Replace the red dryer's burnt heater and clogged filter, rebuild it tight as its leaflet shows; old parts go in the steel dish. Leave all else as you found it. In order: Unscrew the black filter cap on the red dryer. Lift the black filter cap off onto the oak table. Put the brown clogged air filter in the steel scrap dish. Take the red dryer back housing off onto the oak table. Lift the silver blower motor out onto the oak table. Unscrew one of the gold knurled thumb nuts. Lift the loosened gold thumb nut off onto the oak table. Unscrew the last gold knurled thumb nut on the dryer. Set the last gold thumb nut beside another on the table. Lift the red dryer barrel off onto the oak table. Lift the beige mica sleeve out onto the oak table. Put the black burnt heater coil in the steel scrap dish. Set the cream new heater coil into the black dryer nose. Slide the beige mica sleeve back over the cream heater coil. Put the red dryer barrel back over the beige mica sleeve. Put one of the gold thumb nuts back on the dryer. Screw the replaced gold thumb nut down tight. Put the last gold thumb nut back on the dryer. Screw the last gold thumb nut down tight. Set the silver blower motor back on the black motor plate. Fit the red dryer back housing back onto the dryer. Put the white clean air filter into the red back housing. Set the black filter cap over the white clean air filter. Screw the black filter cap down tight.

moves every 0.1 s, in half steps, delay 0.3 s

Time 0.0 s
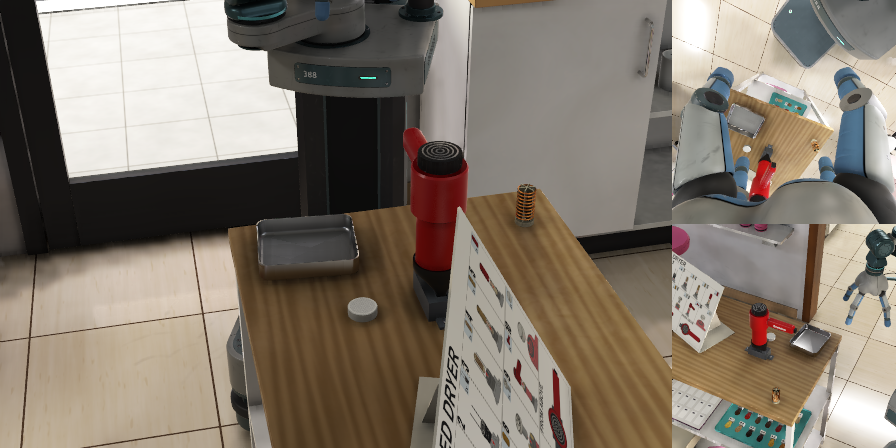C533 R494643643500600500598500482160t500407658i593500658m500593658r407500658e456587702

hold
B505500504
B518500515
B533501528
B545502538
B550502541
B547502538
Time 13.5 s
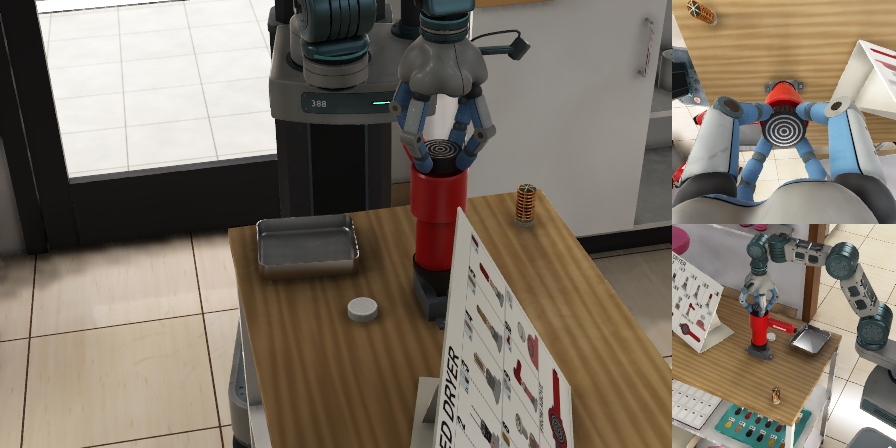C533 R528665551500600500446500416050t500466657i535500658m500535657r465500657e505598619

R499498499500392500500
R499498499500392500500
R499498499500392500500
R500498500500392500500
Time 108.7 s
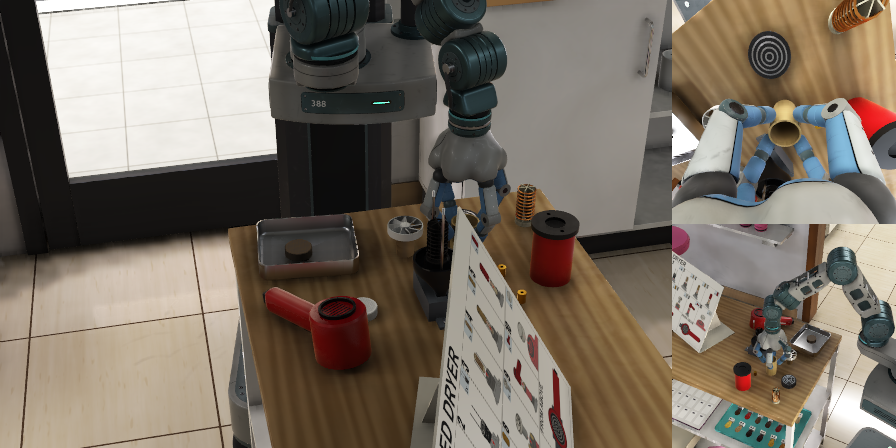C533 R541711577500600500548500412043t500471657i531500657m500532658r469500657e510599622

Ri501500500
hold
Rm500499500
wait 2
R500486500
R500466500t500504500i496500500m500495500r504500500
R500438500
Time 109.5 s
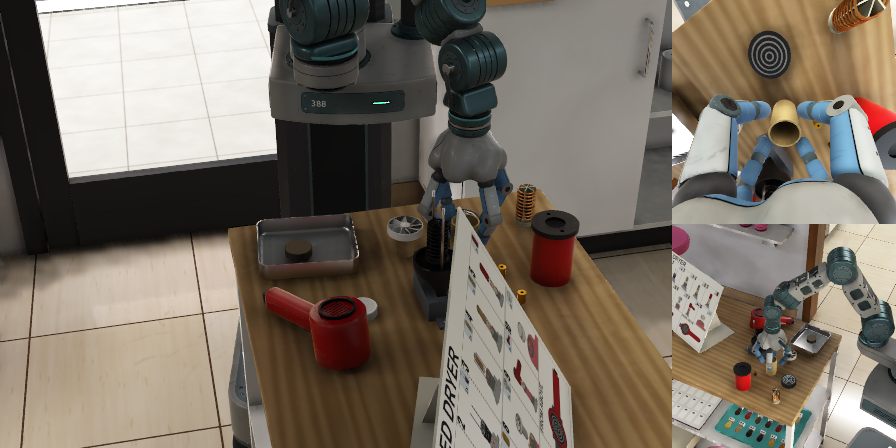C533 R541711577500600500548500412056t500463657i537500657m500537658r463500657e510599622

R499416499500498500500t500504500i496500500r504500500
R496400496500486500500t500501500m500497499
R492396486501474501500t500504499i492500498m500491497r508500498
R484402468501468501500t500501500i497500499m500496499r503500499
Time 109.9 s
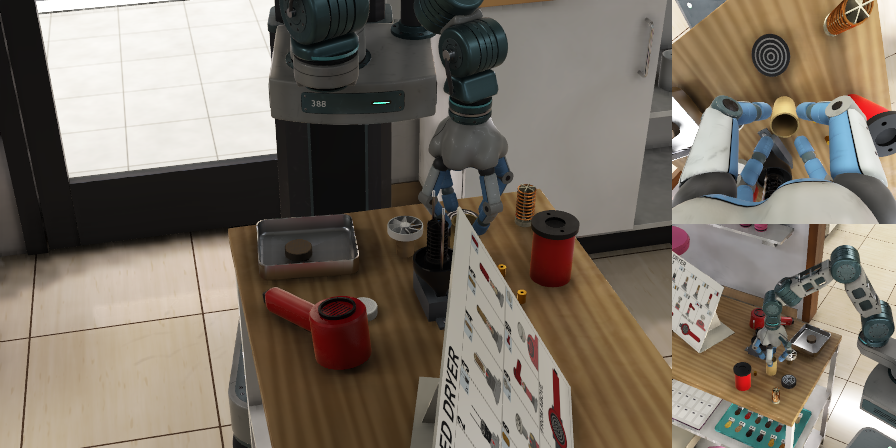C533 R541701577500600500548500412048t500466657i534500657m500533658r466500657e507595627

R475416450501466501500t500506498i491500497m500491497r508500497
R465440429500466500500t500501500i499500500m500500501r501500500
R458466413500466500500t500504499i494500498m500495498r506500498
R458498413501468501500t500497501i506500502m500507502r495500502
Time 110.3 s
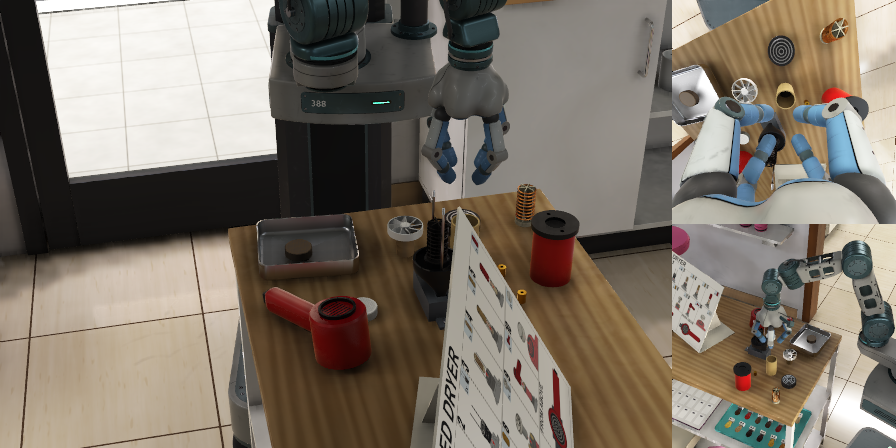C533 R539683573500600500561500421040t500469657i529500656m500528656r471500656e503592631

R463524425501472501500t500497501
R478544455500482500500
R491558481t500499501r497500501
R497568497497498500500
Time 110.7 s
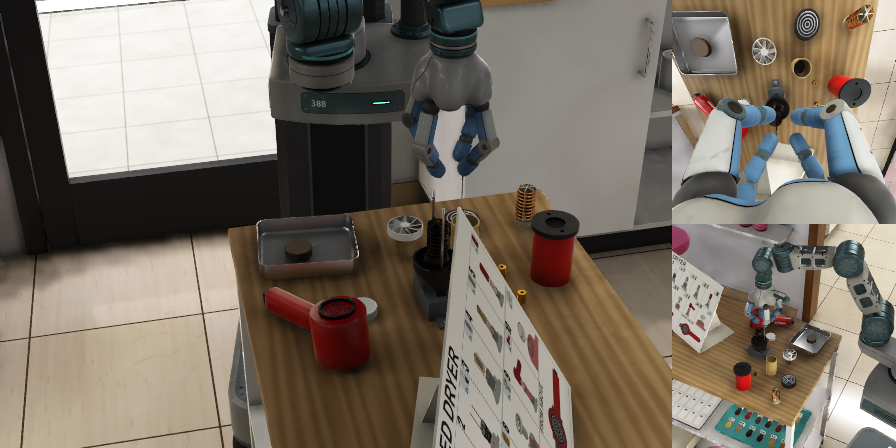C533 R531674557500600500578500438035t500471656i526500655m500525655r474500655e502597622

R500572500t500504500i496500500m500496500r504500500
R499556499t500505500
R500536500t500505500r504500500
R501516501t500504500i496500500m500496500r504500500
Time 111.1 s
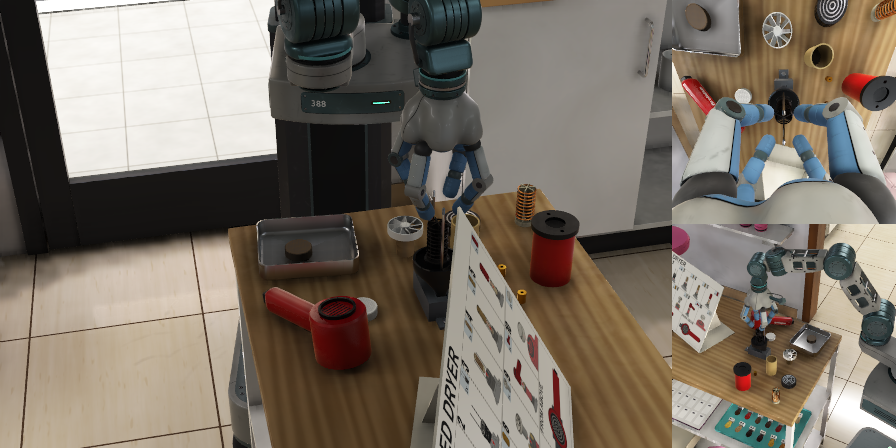C533 R528688551500600500583500445044t500468657i531500657m500531657r469500657e502602614

R499506501t500505500i496500500m500496500r504500500
Rt500505500m500496500r504500500
R500500500t500505500i496500500m500496500r504500500
Rt500505500i496500500m500496500r504500500
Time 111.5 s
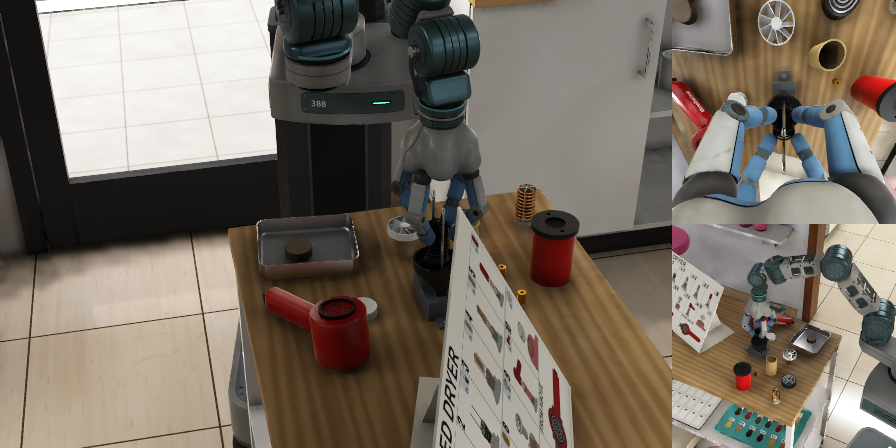C533 R528695551500600500583500445032t500475657i526500657m500526657r474500657e503603613

Rt500499500m500501500r504500500
R500498500t500502499i498500499m500497499r502500499
R500490500t500507497i492500496m500490496r509500496
R500476500t500512494i485500492m500483492r515500492
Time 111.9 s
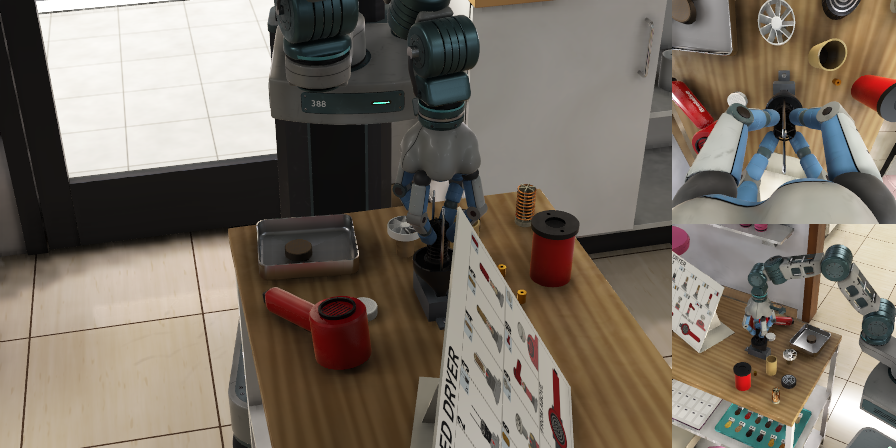C533 R528695551500600500583500445026t500479658i523500657m500524658r477500657e503603613

R500452500t500513494i483500492m500481491r518500491
R500432500t500512494
R500418500
R500414500
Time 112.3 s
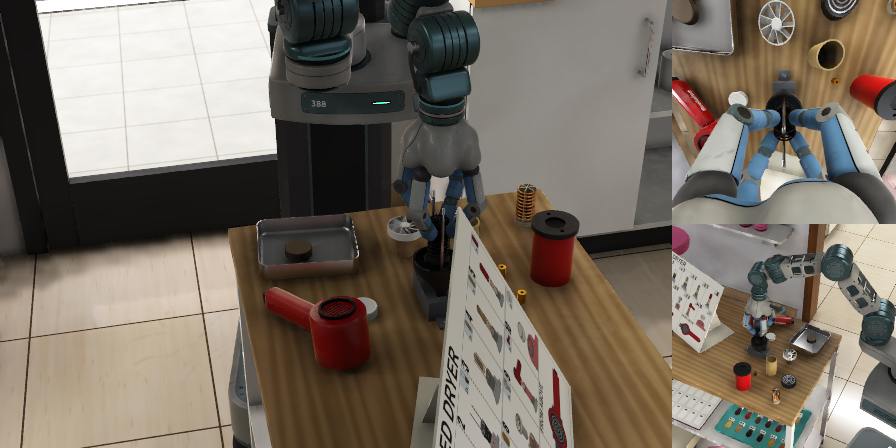C533 R528692551500600500583500445024t500480657i522500657m500523657r479500657e502603614

R500418500
R497426503
R481450515
R463474531
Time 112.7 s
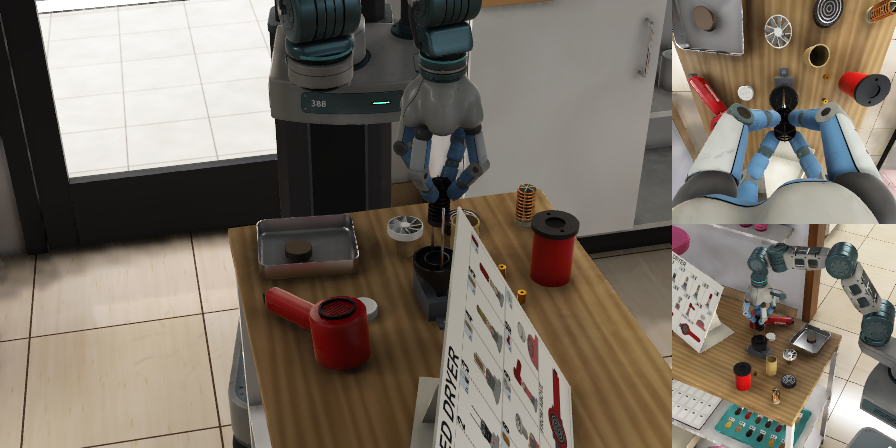C533 R528676551500600500583500445023t500480657i521500656m500522657r479500657e502600618

R443500550
R430520562
R425536566
R427544565
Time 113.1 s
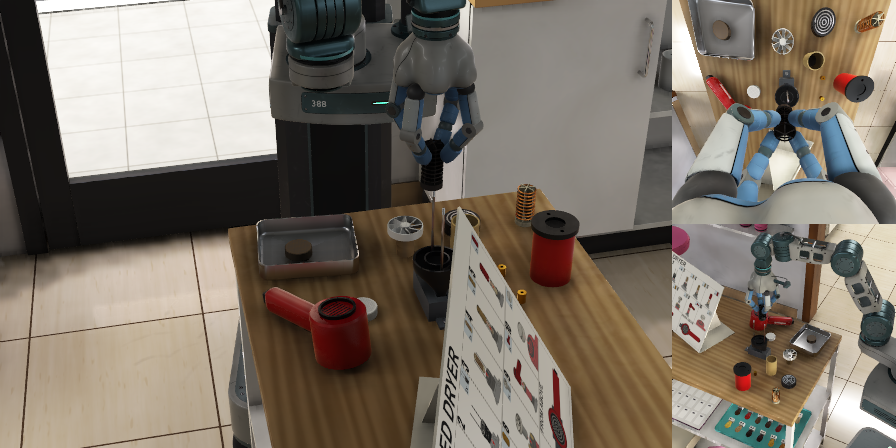C533 R523665556500600499583500445023t500480657i521500656m500522657r479500657e496594625

R431552561e447486546
R433558560
R436564557
R444570552
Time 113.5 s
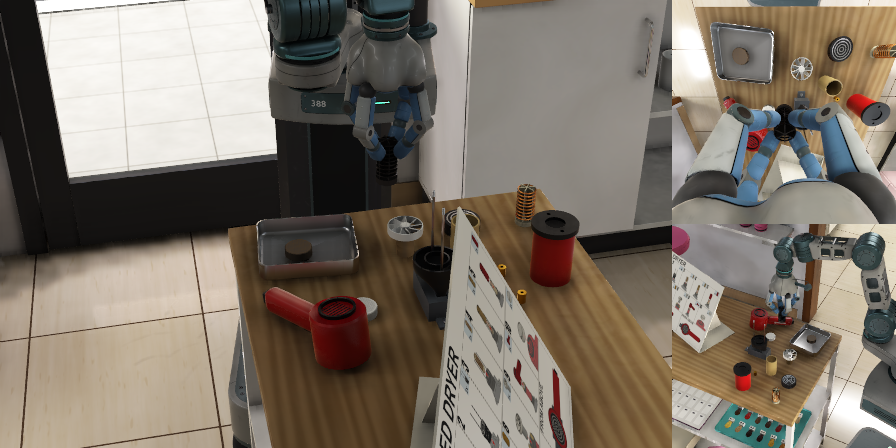C533 R508673569500600499583500445023t500480657i521500656m500522657r479500657e485589637

R454578542
R465578530
R480562516
R493542507
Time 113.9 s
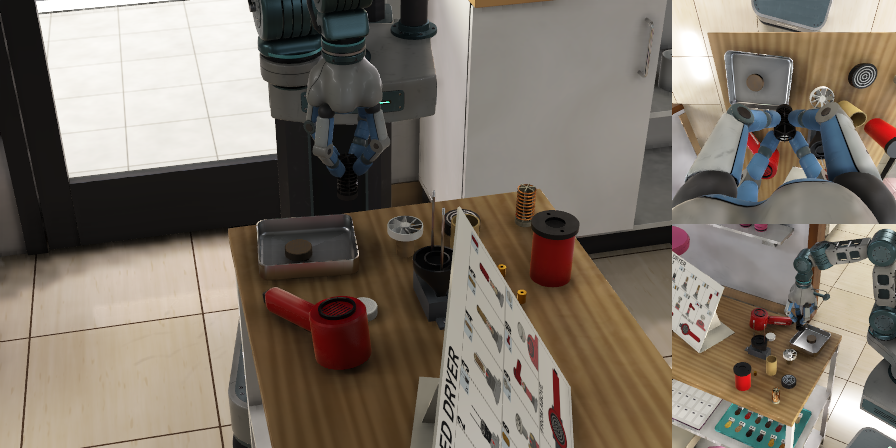C533 R495688581500600500583500445023t500480657i521500656m500522657r479500657e478589642

R500520503
hold
hold
hold
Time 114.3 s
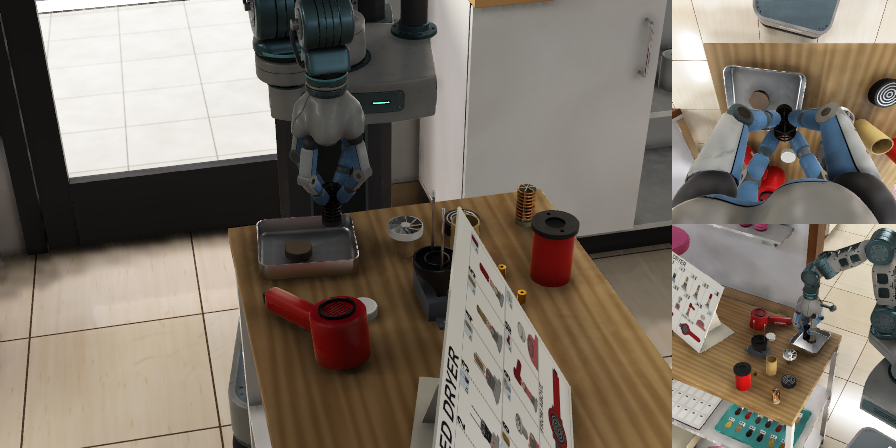C533 R491700584500600500583500445023t500480657i521500656m500522657r479500657e478590639

hold
hold
hold
R499498499
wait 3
R500512500
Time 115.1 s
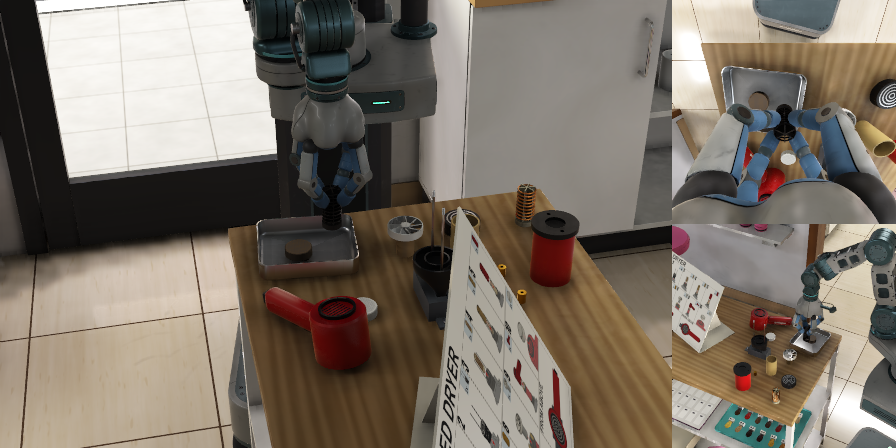C533 R491700584500600500583500445023t500480657i521500656m500522657r479500657e478589639

R499528499
R499542499
R499548501t500511495
R500540503
R500524500t500508496i488500494m500486493r513500494
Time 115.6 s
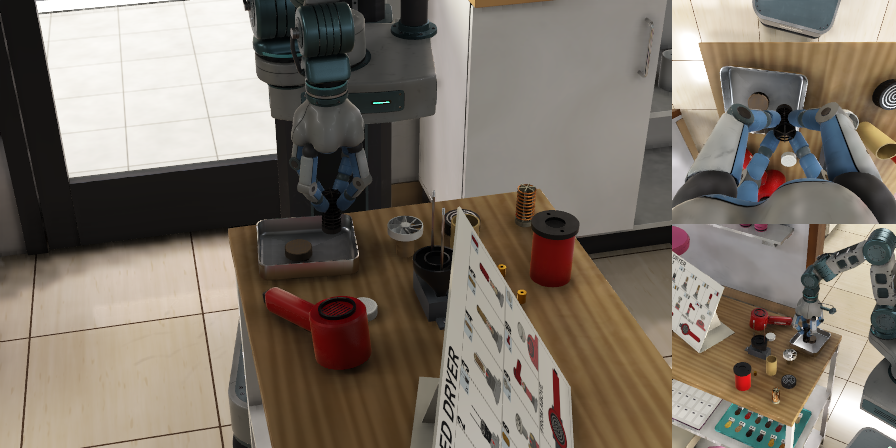C533 R491704584500600500583500445023t500480657i521500656m500522657r479500657e478591635

R500510500t500503499i496500498m500495498r504500498
Rt500499500i501500500m500501500r499500500
Rt500497500i503500500m500503500r497500500
Rt500495500i505500500m500505500r495500500
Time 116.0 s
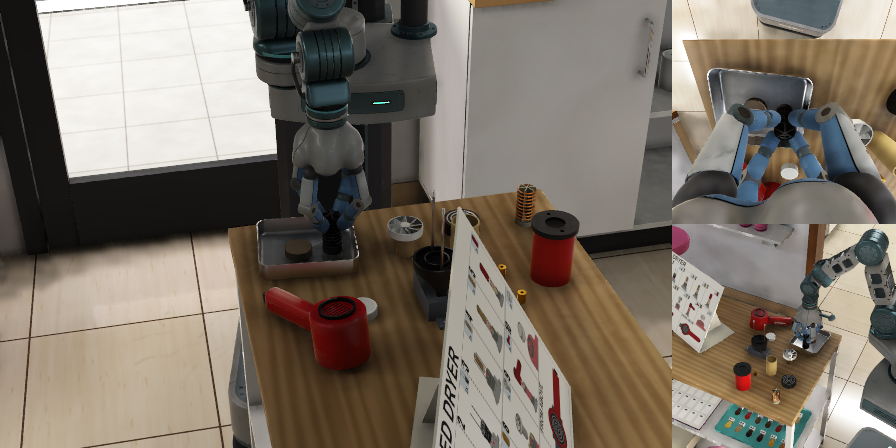C533 R491711584500600500583500445023t500481657i521500657m500523657r479500657e479592631

Rt500490500i509500500m500508500r491500500
Rt500492500i506500500m500505500r493500500
Rr496500500
hold
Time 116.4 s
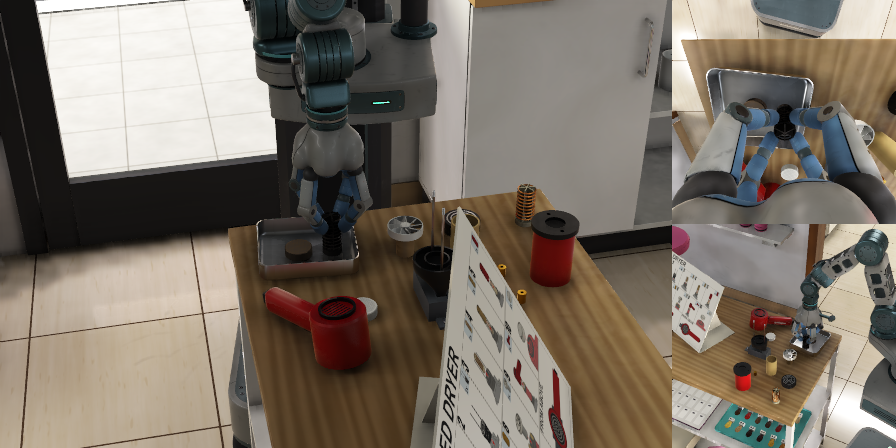C533 R491711584500600500583500445030t500477657i525500657m500526657r476500657e479592631

hold
R500486500
R501470499t500499500i501500500m500501500r499500500
R507456502
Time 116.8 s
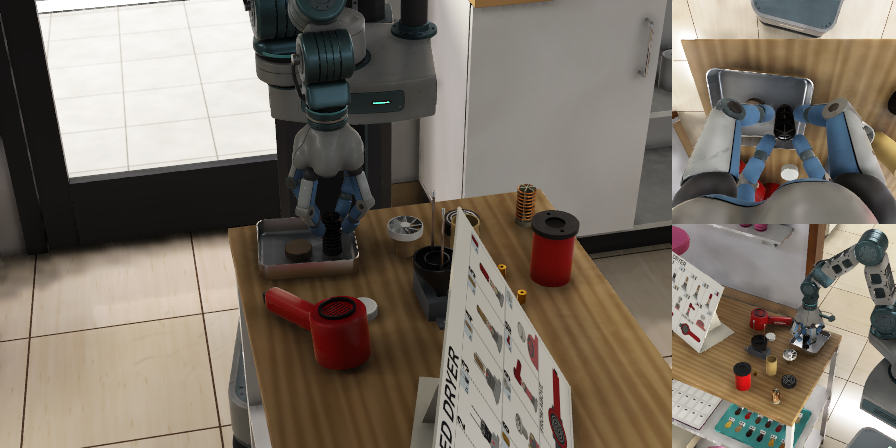C533 R491711584500600500583500445042t500469657i530500657m500531657r469500657e479592631

R518452505
R548456513500498500500
R578466520
R595476524503498500500
